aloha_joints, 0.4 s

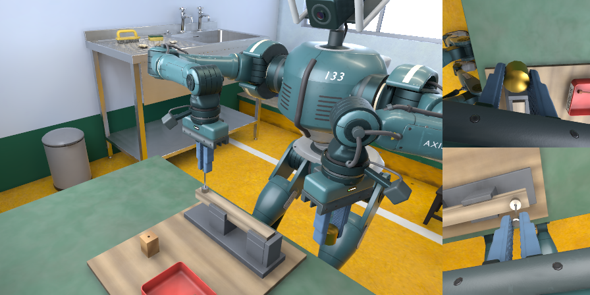R joints 97 29 -87 105 -82 94 -103, 417 -77 172, 0 0 -100, -2 -100 0, 10. L joints 99 58 -88 112 98 -97 129, 417 249 182, 0 0 -100, 96 -28 0, 29. Torso joints 246. Base. Camera 851 422 563, -62 -64 -46, -72 69 2
[1.726, 1.009, -1.533, 1.956, 1.710, -1.696, 2.247, 0.27, 1.691, 0.510, -1.523, 1.837, -1.438, 1.648, -1.790, 0.10, 0.246, 0.000, 0.000, 0.000]

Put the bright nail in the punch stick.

[1.725, 1.009, -1.534, 1.956, 1.709, -1.695, 2.247, 0.00, 1.621, 0.515, -1.560, 1.853, -1.515, 1.594, -1.785, 0.00, 0.247, 0.000, 0.000, 0.000]
